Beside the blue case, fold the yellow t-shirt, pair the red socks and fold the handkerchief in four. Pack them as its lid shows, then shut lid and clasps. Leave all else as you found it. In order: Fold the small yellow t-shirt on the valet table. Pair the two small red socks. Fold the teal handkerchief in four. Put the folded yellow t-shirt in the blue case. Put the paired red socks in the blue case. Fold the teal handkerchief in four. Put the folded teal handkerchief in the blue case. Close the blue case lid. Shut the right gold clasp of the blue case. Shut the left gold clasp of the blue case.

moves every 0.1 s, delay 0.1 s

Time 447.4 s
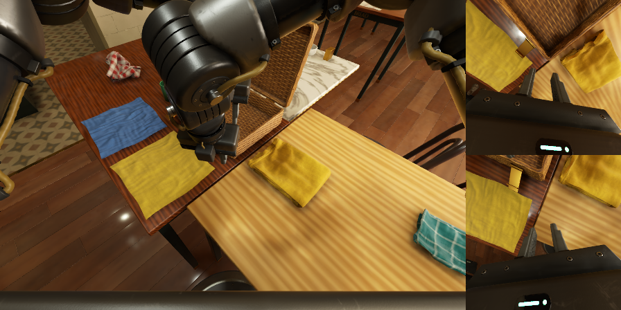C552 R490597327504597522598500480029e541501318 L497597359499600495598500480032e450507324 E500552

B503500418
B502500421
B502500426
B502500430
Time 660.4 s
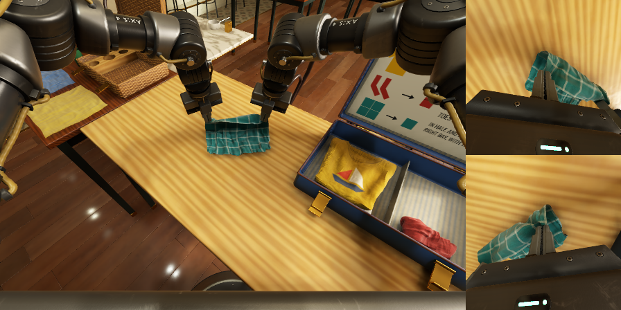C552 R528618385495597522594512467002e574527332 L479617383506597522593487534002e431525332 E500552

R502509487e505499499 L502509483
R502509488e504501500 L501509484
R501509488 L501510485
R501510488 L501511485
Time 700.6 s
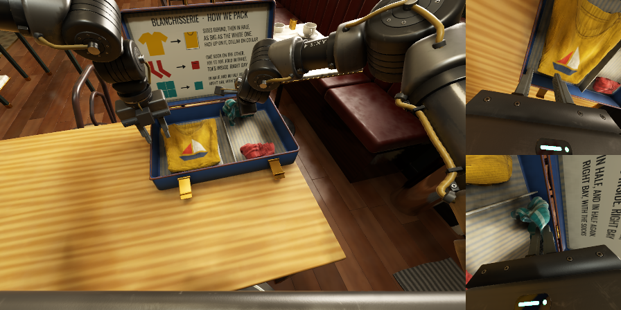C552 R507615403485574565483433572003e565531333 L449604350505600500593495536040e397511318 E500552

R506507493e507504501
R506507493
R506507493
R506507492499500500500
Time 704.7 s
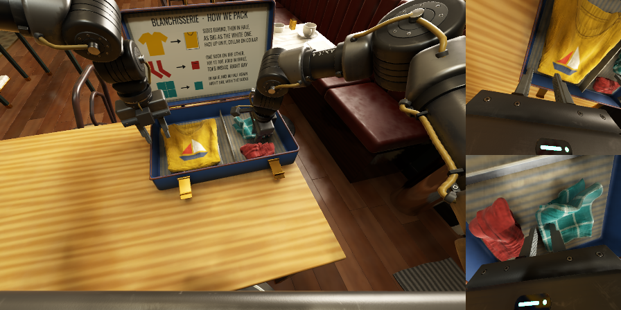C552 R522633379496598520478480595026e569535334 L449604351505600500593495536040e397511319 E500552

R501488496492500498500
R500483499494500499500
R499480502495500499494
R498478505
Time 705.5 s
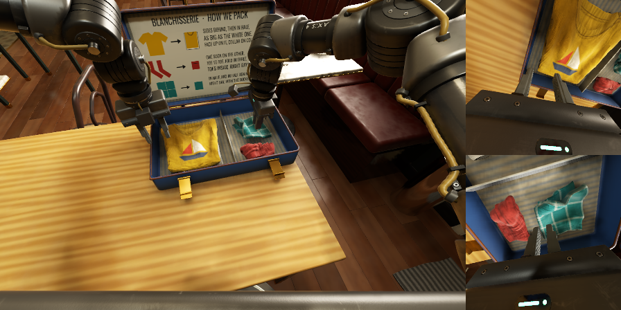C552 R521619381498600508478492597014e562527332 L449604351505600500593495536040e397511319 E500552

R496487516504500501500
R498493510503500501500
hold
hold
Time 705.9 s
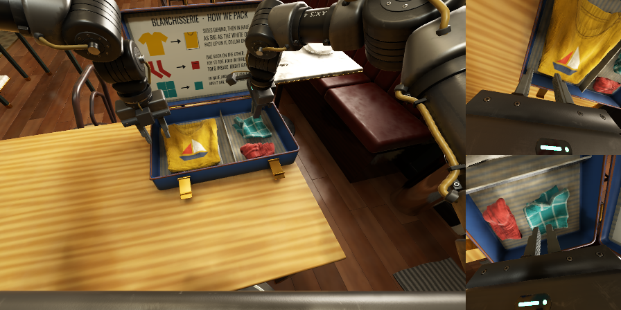C552 R520613387497599513478487597014e560525331 L449604351505600500593495536040e397511318 E500552

hold
hold
R500509501497500499514
R500517503495500498523
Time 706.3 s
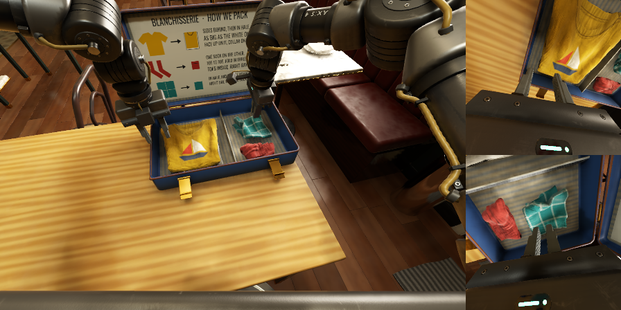C552 R520613387497599513478486597014e560525331 L449604351505600500593495536040e397511319 E500552

R498521503494500498500
R498519503495500499509
R498518502496500499500
R499516501497500499500
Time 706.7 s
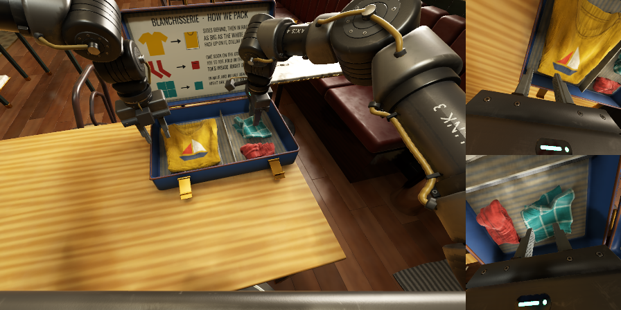C552 R519621388499600505478495597038e553532332 L449604350505600500593495536040e397511318 E500552

R498515500497500499500
R497514500497500500500e487519500
R496513501498500500500e488518500
R497512500e491517499
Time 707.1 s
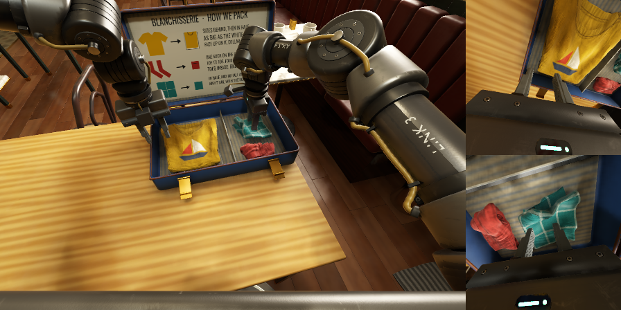C552 R518627388500600501478499597038e546539333 L449603351505600500593495536040e397511319 E500552

R496509499e493511498
R495507498
R494506499
R493505498
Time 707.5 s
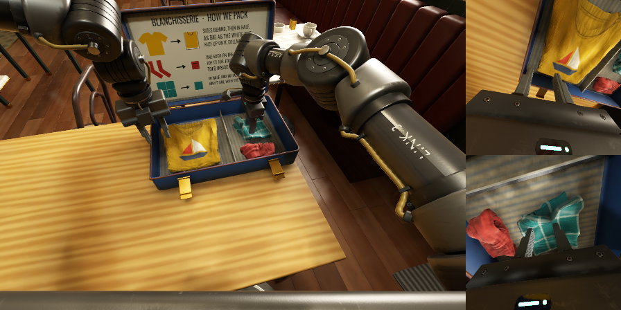C552 R516631388500600500478500597038e543544332 L449603351505600500593495536040e397511319 E500552

R493504498
R493503499
R493504499
R493503498
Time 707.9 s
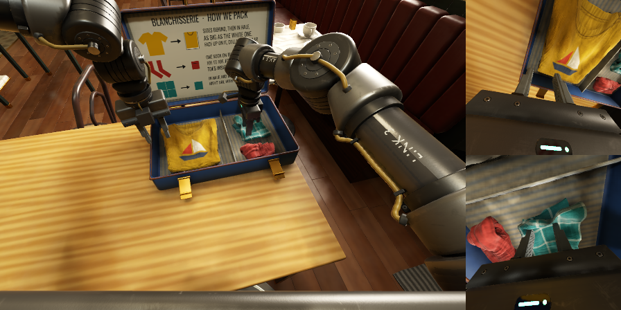C552 R514633388500600500478500597038e541546332 L449604351505600500593495536040e397511319 E500552

R493504498
R493504498
R494504498
R495503499
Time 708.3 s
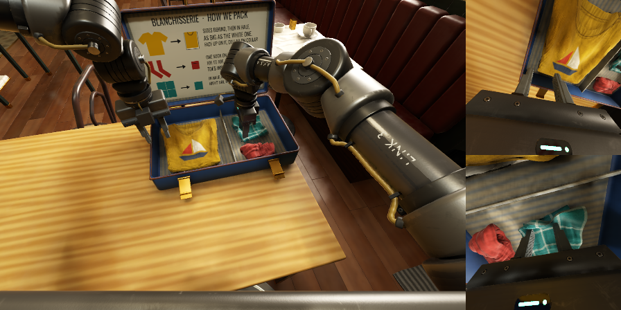C552 R511635387500600500478500597038e538548331 L449604351505600500593495536040e397511318 E500552

hold
hold
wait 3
R500501500
R500502500
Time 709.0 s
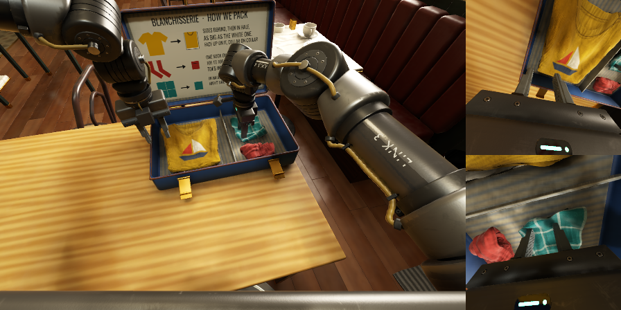C552 R510635387500600500478500597038e537548331 L449604351505600500593495536040e397511319 E500552

R500503500
hold
R500502500
R500502500
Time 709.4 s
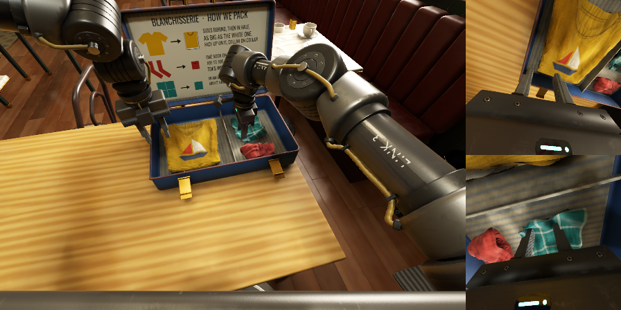C552 R510636387500600500478500597038e536549331 L449604351505600500593495536040e397511319 E500552

hold
hold
R500502499
hold
hold
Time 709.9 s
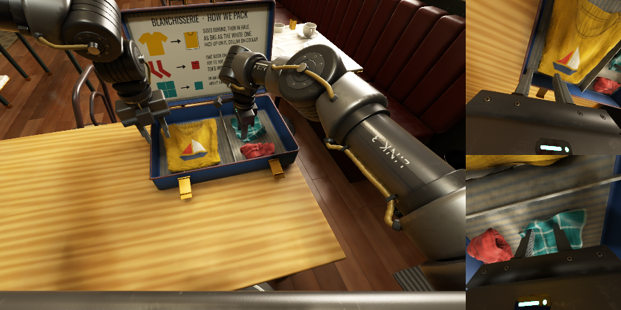C552 R510637387500600500478500597038e536549331 L449604351505600500593495536040e397511319 E500552

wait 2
R500499500
R499497500
R499492500
R500487500
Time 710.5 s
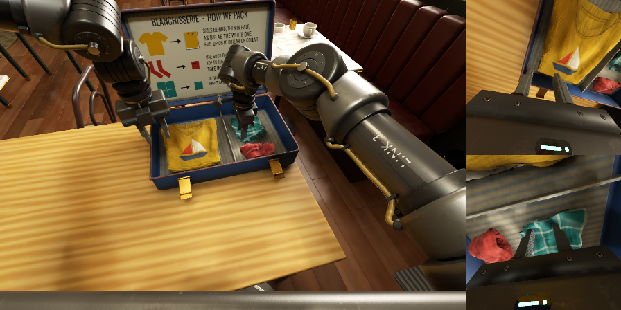C552 R509635386500600500478500597038e537548331 L449604350505600500593495536040e397511318 E500552

R502482501
R503480501501500500500
R506477501503501501500
R508476501504501501500
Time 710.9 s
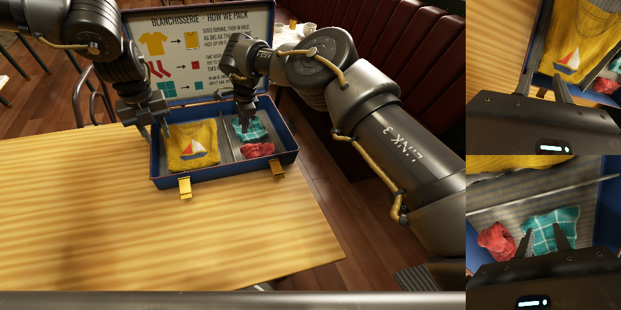C552 R510628387500600501478499597038e538544331 L449604351505600500593495536040e397511318 E500552

R511475502505500501500
R512476503505499501500
R513477503505500501500
R512479503504500501500
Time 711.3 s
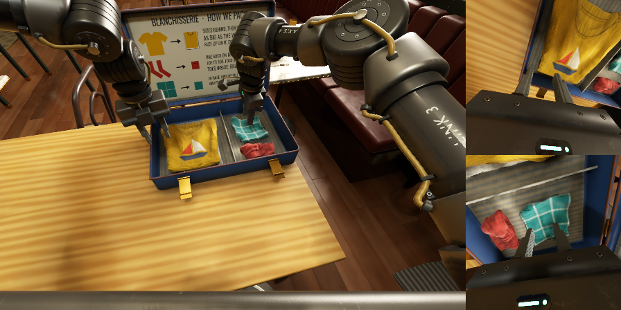C552 R515618388499600509478491597038e549534332 L449603351505600500593495536040e397511319 E500552

R508487501502500501500
hold
hold
R499500500
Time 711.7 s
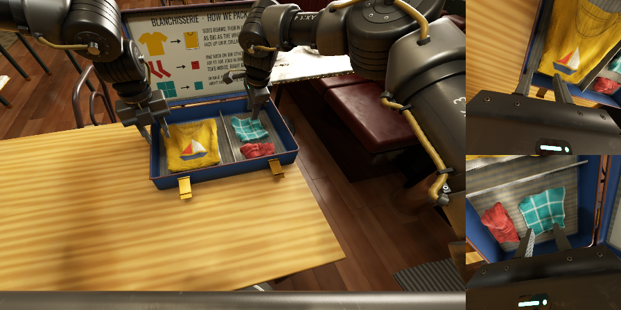C552 R517614388498599512478488597038e556529332 L449603351505600500593495536040e397511319 E500552

R499500500500500500518
R493501499499500500500
R487503498497500499530
R484505497496500499500
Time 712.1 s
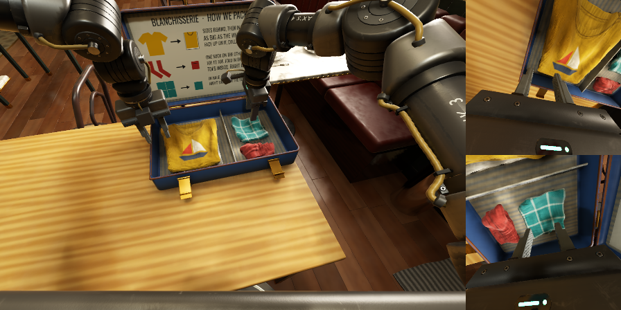C552 R515614388498599511478489597051e554529332 L449603351505600500593495536040e397511319 E500552

R484506497496500499515
R486508498496500499500
R489511499496500499504
R491513500497500499500
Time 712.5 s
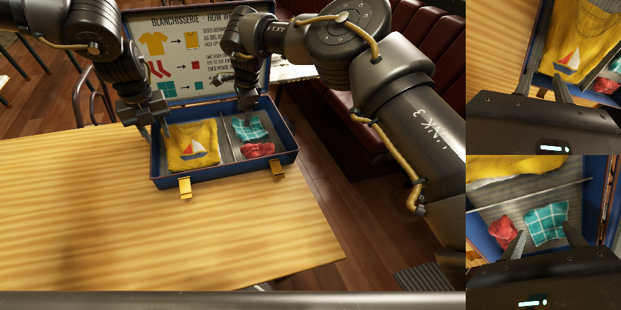C552 R510617387499600504478495597078e543533331 L449604351505600500593495536040e397511319 E500552

R491516501497500499500
R493516501
R495517501499500500500
R499517501499500500500
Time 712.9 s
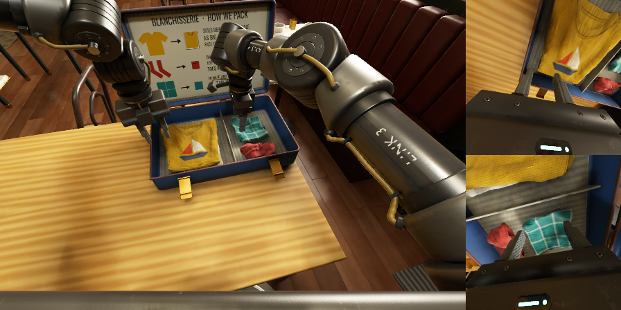C552 R506623388500600501478499598078e533541329 L449604350505600500593495536040e397511318 E500552

R500518500
R500517500
R500517500
R501513500
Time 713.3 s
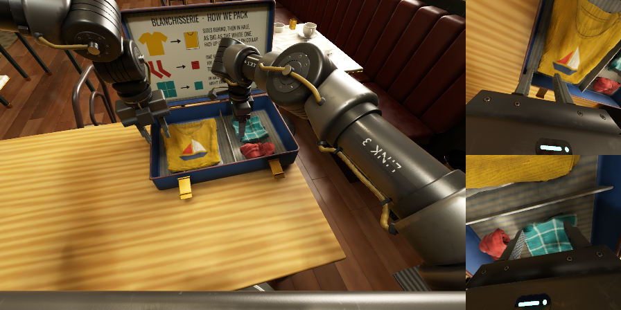C552 R506631388500600500478500598078e531547329 L449604351505600500593495536040e397511318 E500552

R500510500
R500506500
R500505500e498506499
R501504500e499506498
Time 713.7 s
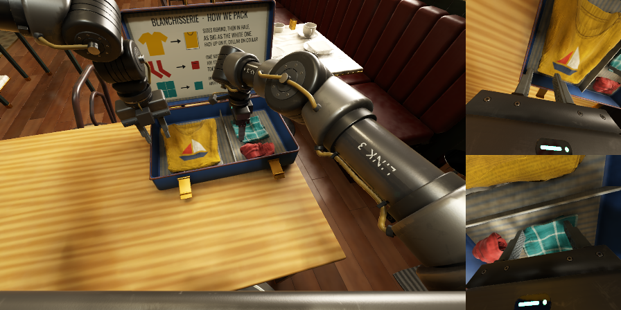C552 R506635388500600500478500598078e530551329 L449604351505600500593495536040e397511318 E500552

R500504500
hold
hold
hold
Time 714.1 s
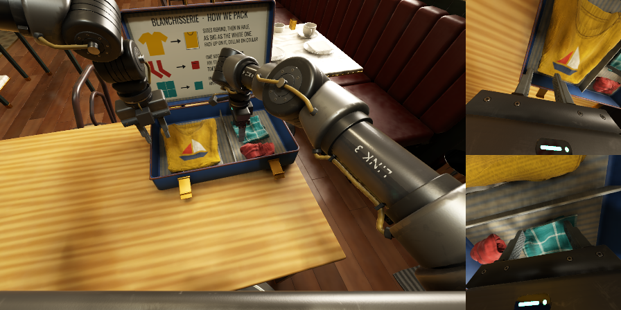C552 R506636388500600500478500598078e530553328 L449603351505600500593495536040e397511319 E500552

R500501500
R500503500
R500504500
R500504500
R500505500
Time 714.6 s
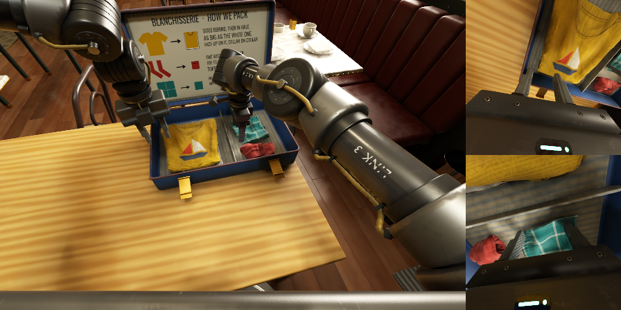C552 R506636388500600500478500598078e530553328 L449603351505600500593495536040e397511319 E500552

hold
R500505499
hold
R500506499
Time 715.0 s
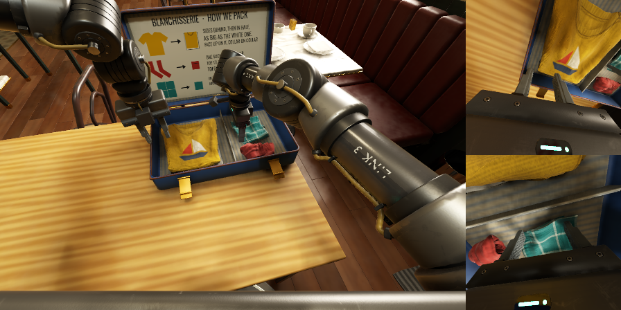C552 R506637388500600501478500598078e530553329 L449603351505600500593495536040e397511319 E500552

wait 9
R500503499499499500500
R500499499
R500493499
R500487499
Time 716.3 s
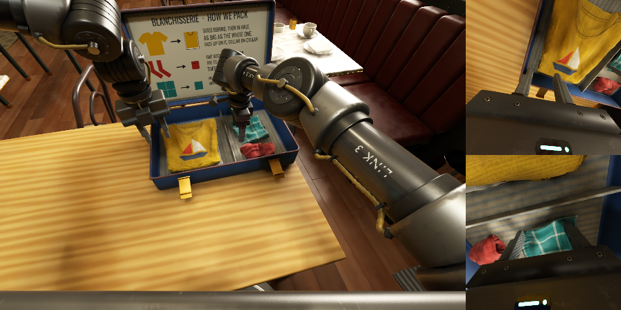C552 R506636388500600500478500597078e530553328 L449603350505600500593495536040e397511318 E500552

R502480500
R504477500
R509477502
R514480503
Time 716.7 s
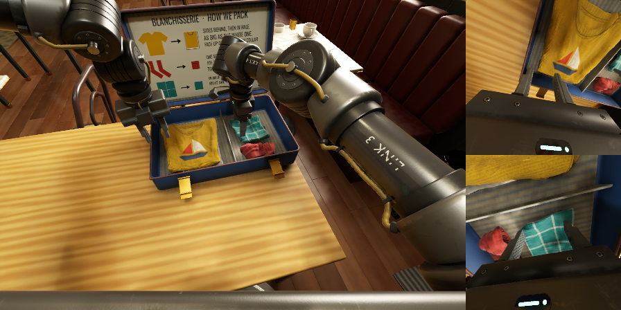C552 R507628388500600500478500597078e532547329 L449603351505600500593495536040e397511319 E500552

R522486505
R525491506
R517496504
R507498502
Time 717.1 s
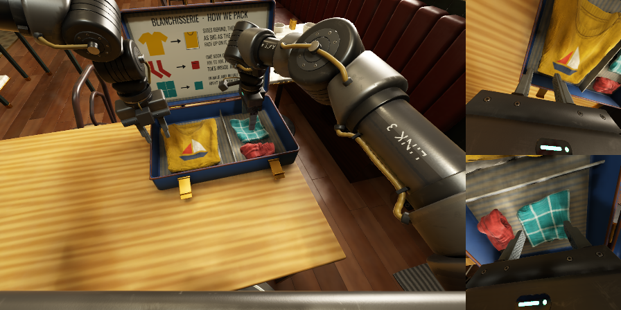C552 R516623390500600500478500597078e539541331 L449603351505600500593495536040e397511318 E500552

hold
hold
R506500502500500500497
R513500504
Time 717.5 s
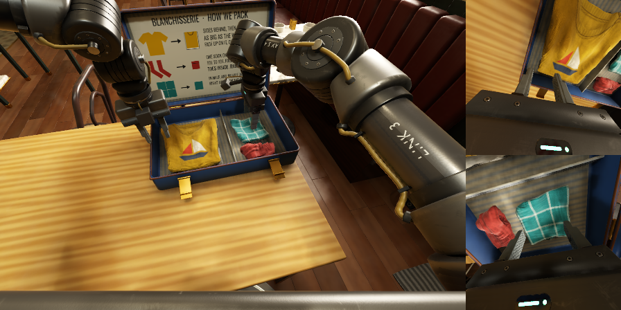C552 R517623390500600500477500597078e540540331 L449603351505600500593495536040e397511319 E500552

R515500505500500500496
R513501504500500500495
R511501504
R509501503
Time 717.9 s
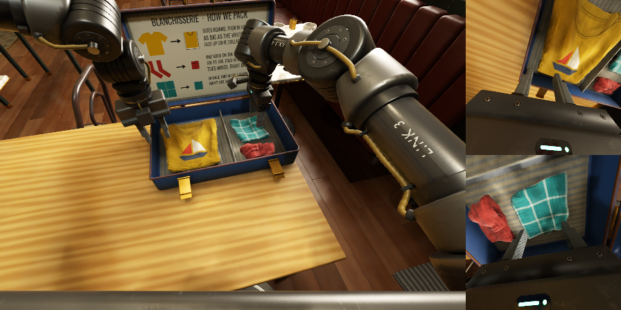C552 R522623392500600500478500597070e543540332 L449603351505600500593495536040e397511318 E500552

R507503502
R505506501
R504510501
R504514501
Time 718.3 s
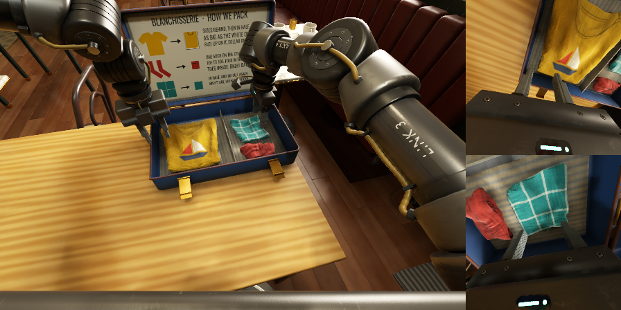C552 R525624393500600500477500597070e544541332 L449603351505600500593495536040e397511318 E500552

R503518500e501514502
R502519500e499516501
R501515500
R500511500
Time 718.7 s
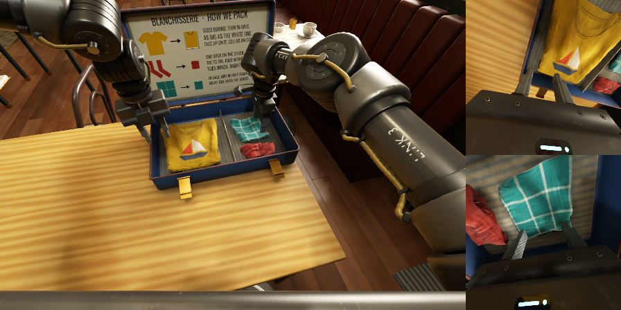C552 R526632393500600499478501597070e545546333 L449603350505600500593495536040e397511318 E500552

R500508500
R500506500
R500504500
R500504500
